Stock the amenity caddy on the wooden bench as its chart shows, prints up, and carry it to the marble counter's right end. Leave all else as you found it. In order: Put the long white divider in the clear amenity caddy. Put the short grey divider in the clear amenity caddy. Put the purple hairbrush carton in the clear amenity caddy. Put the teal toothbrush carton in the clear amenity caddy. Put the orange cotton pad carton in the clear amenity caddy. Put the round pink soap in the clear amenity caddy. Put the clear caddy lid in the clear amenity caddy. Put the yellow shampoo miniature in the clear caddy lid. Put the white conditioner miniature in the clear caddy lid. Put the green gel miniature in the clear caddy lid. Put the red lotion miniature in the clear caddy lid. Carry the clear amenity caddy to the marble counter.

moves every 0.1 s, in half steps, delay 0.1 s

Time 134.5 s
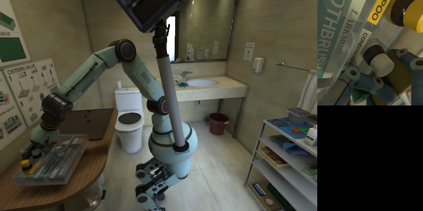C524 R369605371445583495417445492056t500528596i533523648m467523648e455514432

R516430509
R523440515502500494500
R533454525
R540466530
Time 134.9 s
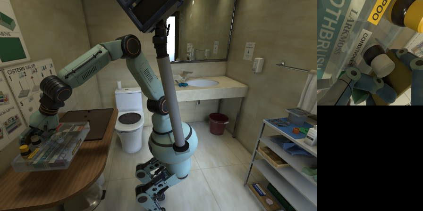C524 R373591374446584495416446492056t500528597i533523648m467522648e460509437

R537478528499500494500
R529488522
R516494512
hold
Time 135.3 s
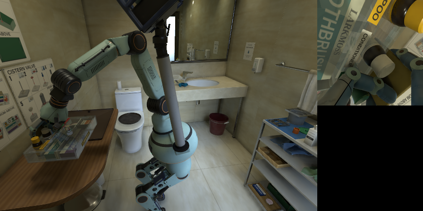C524 R380588379447585494416447492056t500529596i533522648m467522648e467505444

hold
hold
R502496501502502494500
hold
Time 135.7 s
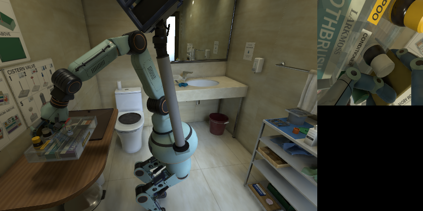C524 R380588379447585495416447492056t500528597i533523648m467522648e467505445

R503496500501500496500 B495499496
B483499484
R506492502 B468499469
B457498459
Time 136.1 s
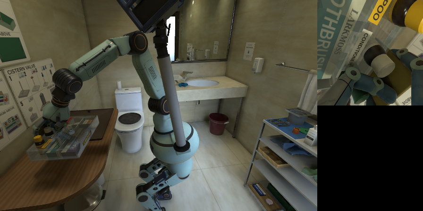C524 R381589384448585497415448495057t500529596i533523648m467523648e469506445

B454498457
B461498463
B477499477
hold
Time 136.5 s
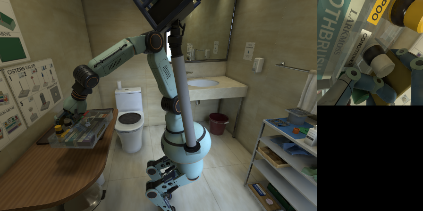C524 R393588399447585503415447505056t500528597i533523648m467522648e486505450

B500499497
B500498493
B498496486
B496494481
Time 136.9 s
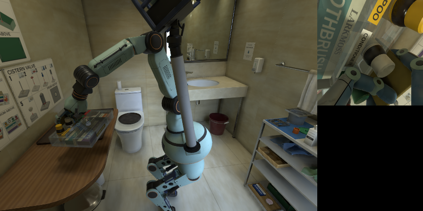C524 R391588402448585504415448507056t500528596i533523648m467523648e488505451

B495493476
B493492471
B492490466
B491489462
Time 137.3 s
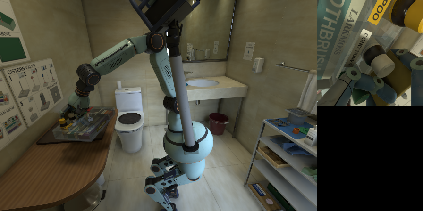C524 R390588415448585508416448513056t500529596i533523648m467522648e489505456

B491488458
B490487453
B489485449
B488484446
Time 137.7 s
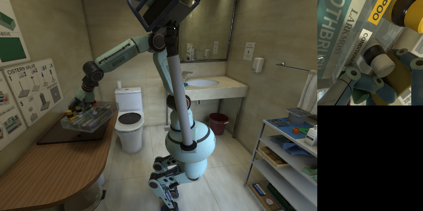C524 R389588437450585515418448525056t500528597i533523648m467523648e493505463

B487483442
B486483438
B485482434
B484481431
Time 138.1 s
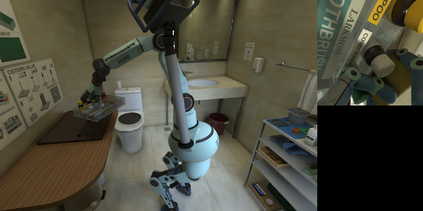C524 R393588466453585524424448539056t500529596i533523648m467523648e500505473

B483480429
B483479426
B483478424
B482478421
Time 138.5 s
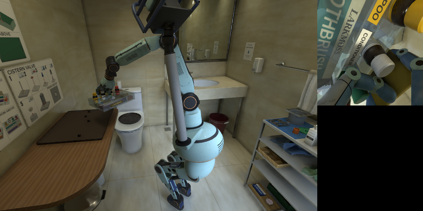C524 R405588500460585533435448555056t500528597i533523648m467523648e510505483

B481477418
B481477418
B481477416
B480477415
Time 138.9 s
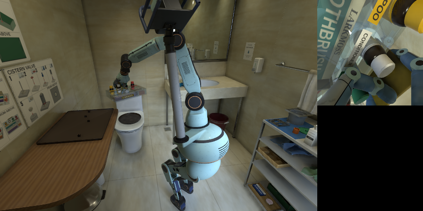C524 R426588534469585542450448569056t500529596i533523648m467523648e524505492

B480476415
B480476414
R504494498498500496500 B480476414
R500496497 B480476414
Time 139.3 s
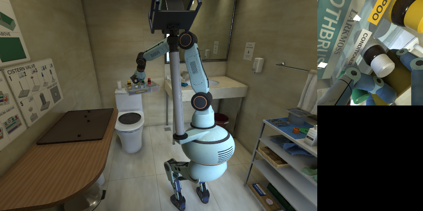C524 R458588563481585549470448580056t500528596i533523648m467523648e541505497

B480476414
R501496498498500499500 B481476415
B481477417
B481477417
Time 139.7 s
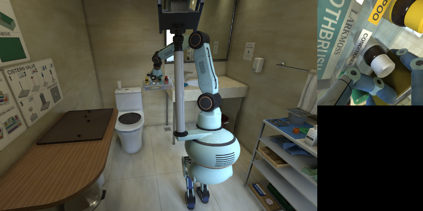C524 R495588583495585552491447585056t500528596i533523648m467522648e559506497

R501494496 B481478419
B482478420
B483478423
B483479426
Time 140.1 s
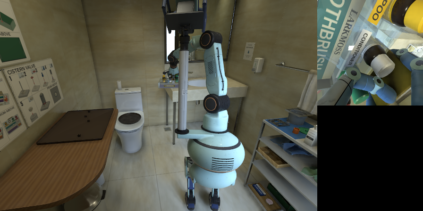C524 R534588592508585552512447584056t500529596i533523648m467523648e575505493

B483480427
B484481431
B485481434
B486482437
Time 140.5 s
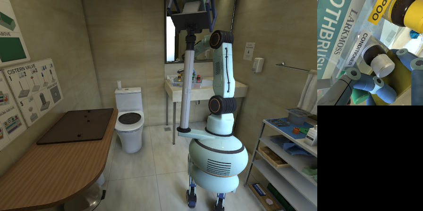C524 R570588592519585549530447580056t500528597i533523648m467523648e588505487

B487483441
B488484445
B488485448
B489486452
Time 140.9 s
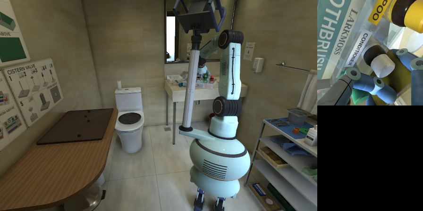C524 R598588586527585545544447573056t500529596i533523648m467523648e598505479

B490488456
B491489460
B493490465
B494491471
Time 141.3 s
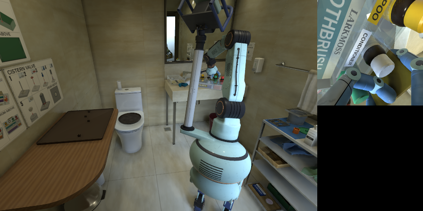C524 R618588579533585541553447567056t500528597i533523648m467523648e604505472

B495493475
B495494479
B497495484
R498496499498500503500 B498497490
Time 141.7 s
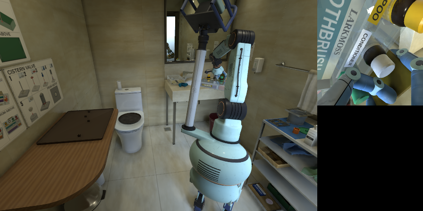C524 R628588574536585538557447563056t500529596i533523648m467523648e607505468

R498496499 B499499495
hold
hold
hold
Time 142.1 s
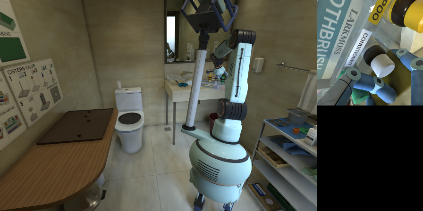C524 R630588573536585538558447562056t500528596i533523648m467522648e608505467

hold
hold
hold
B503502499
B508506497
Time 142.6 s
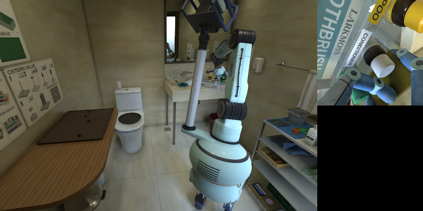C524 R630588573536585538558447562056t500528596i533523648m467523648e608505467

B514510495
B520513494
B525517492
B530520490
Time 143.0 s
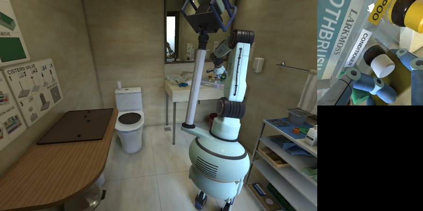C524 R632588579537585538559447561056t500529596i533523648m467522648e609505473

B535524488
B539527487
B543529485
B546531484
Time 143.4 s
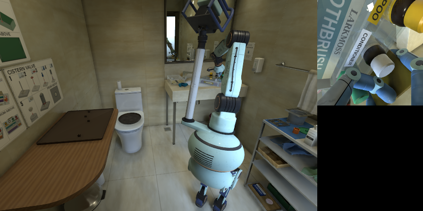C524 R639588595538585537561447559056t500528597i533523648m467523648e612505491

B550533483
B552534483
B553536482
B555537481
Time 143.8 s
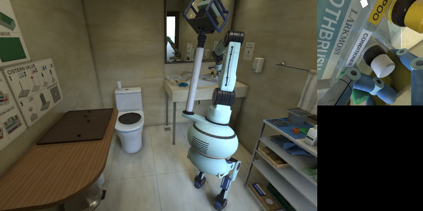C524 R651588619540585534564447556056t500529596i533523648m467522648e618505516

B556538481
B556537481
B555537481
B554536482
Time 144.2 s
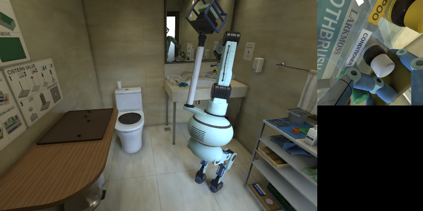C524 R665588645542585532567447552056t500528597i533523648m467522648e626505544

B552535482
B550533483
B547531484
B543529486
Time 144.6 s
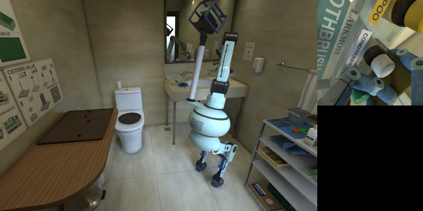C524 R680588669543585530570447548056t500529596i533523648m467523648e636505570

B539527487
B535524488
B531521489
B526518491
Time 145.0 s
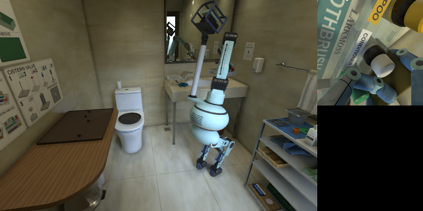C524 R692588686545585528572447545056t500528596i533523648m467523648e644505589

B521514493
B515510495
B509506497
hold
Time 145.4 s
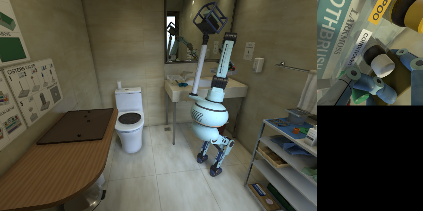C524 R699588696545585527573448544056t500528596i533523648m467523648e648505600

hold
hold
hold
hold
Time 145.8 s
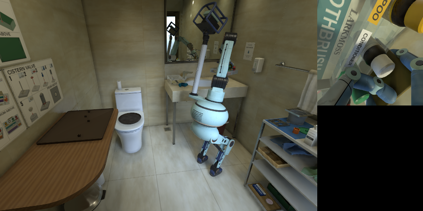C524 R699588696545585527573447544056t500529596i533523648m467522648e649505600

R506502512498494503500
R515510524498488503500
R525518539499480502500
R531524549502472501500
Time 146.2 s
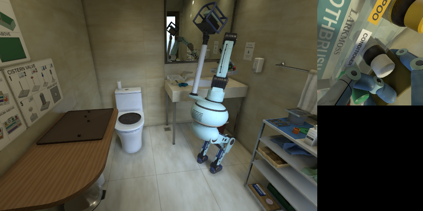C524 R701590699544585529571448547056t500528597i533523648m467522648e650506603

R530526550502468501500
R529524547500468503500
R527520543500468503500
R525518539500468500500
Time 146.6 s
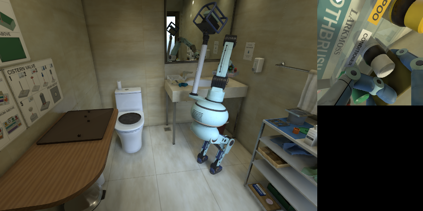C524 R707596710537585539559447561056t500529596i533523648m467522648e655511611

R523516535500470500500
R520514533502474501500
R520514533500474503500
R520512530499474502500
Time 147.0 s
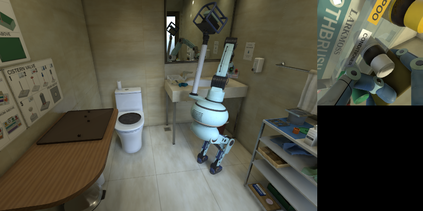C524 R712601719528584547543445571056t500528597i533523648m467522648e660516617

R519514532499472502500
R520516533500472503500
R522518534500472503500
R523522535500470500500
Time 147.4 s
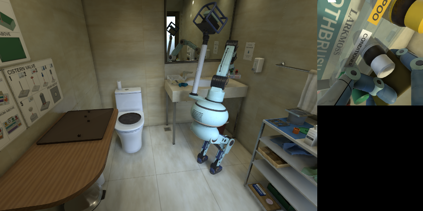C524 R716605727517583553528444578056t500529596i533523648m467522648e666522623

R523530535500468500500
R522538534499466502500
R521550531499466502500
R518560526502466501500
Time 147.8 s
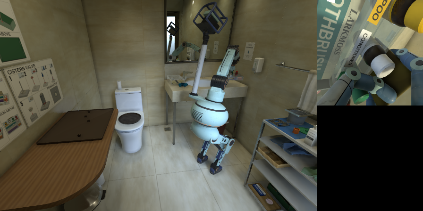C524 R721612735504582557509443582056t500529596i533523648m467522648e674533631

R513562515500470500500
R507556508499476502500
R503544502
R501530498497496500500
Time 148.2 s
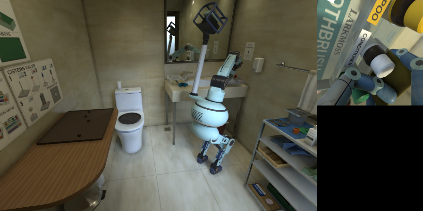C524 R724626740490581558491441581056t500528597i533522648m467522648e681548637

R500518497
R498514496497500498500
R500514497
R500512497495500496500
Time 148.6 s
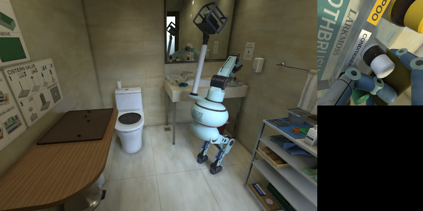C524 R724632740489581558489441580056t500529596i533522648m467522648e683551638

hold
R497498498
hold
hold
Rt500498508i516509501m484509501
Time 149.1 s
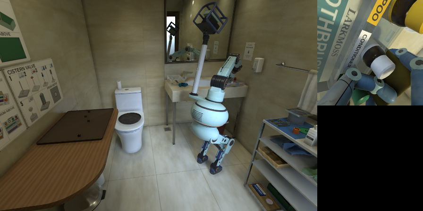C524 R724634740490581557489442581055t500529597i533521647m467521647e682552639

Rt500496512
Rt500494516i517509500m483509500
R499508502500500500500t500493517i517510498m483510498
Rt500496513i513508498m487508498
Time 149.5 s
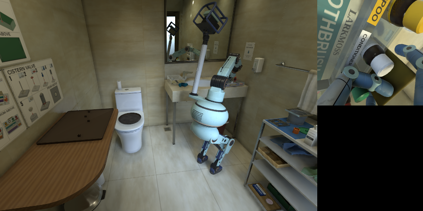C524 R724634740490581557489442580076t500526606i548530648m452529648e682551639

Rt500501504i508505499m493505499
Rt500503497i502501500m498501500
hold
Rt500502497
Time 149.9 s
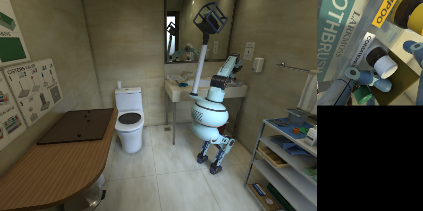C524 R724634740490581558489441580091t500526610i558535647m443535647e683552639

hold
Rm501500500
hold
R499500502t500501500
R498492499
R499480494
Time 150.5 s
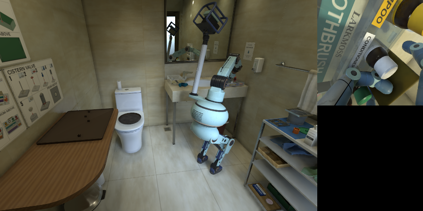C524 R724634740490581558489441580091t500527608i557535648m443535647e683552639

R500470490498500499500
R500462490496500499500m499499500
R502450491487500497500i500499500
R502442491478500496500i501499499
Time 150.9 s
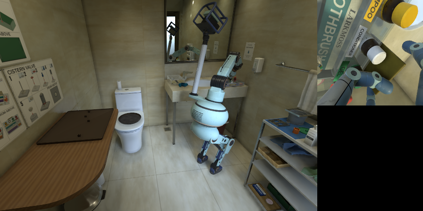C524 R724627738491582556488443582091t500528608i557535648m443535647e681548637

R502444491474498495500m499499499
R502448491476498495500
R500458493481500495500
R499468494487500497500
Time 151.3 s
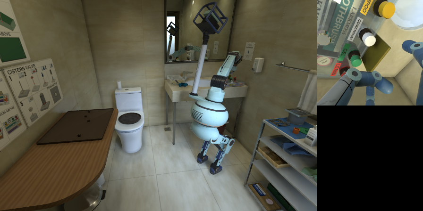C524 R725615736494591541486459590091t500527608i558534647m442533647e679548639

R501484498
hold
hold
hold
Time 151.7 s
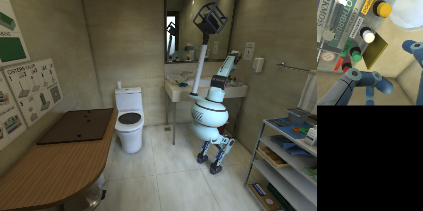C524 R725612735494593537485463592092t500528608i558534647m442533647e679551641

R494492488t500488514i477486500m523487500
R485482476t500456534i487492500m513493500
R478470463t500425537i501500500m499501500
R474462455t500424525i521512499m478512499
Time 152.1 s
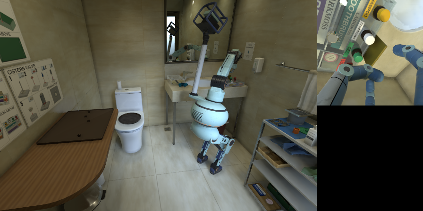C524 R723610732494593537485462591054t500504632i544525647m456525647e678546638

R472458448t500437510i522513500m477513500
R472458448t500460500i518510499m482510499
R470460450t500475497
R472462454
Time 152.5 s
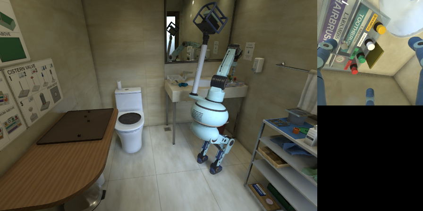C524 R717601721495592538485462591139t500427649i569540647m431540647e672530628

R479470464
R485478473t500498500
R493490487
hold
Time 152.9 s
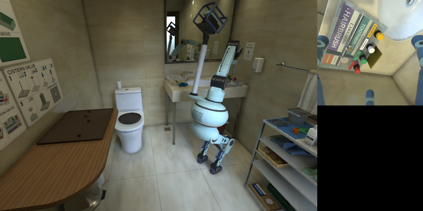C524 R712595714494593538485462591142t500418646i571541646m429541646e668521620

R500500500
hold
hold
hold
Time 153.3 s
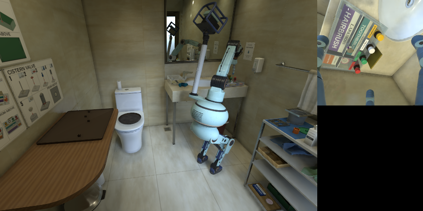C524 R712595714494593537485462591142t500418647i571541646m429541646e668521620

hold
hold
hold
hold
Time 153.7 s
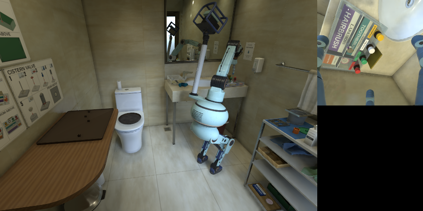C524 R712595714494593537485462592142t500418647i571541646m429541646e668521620

done
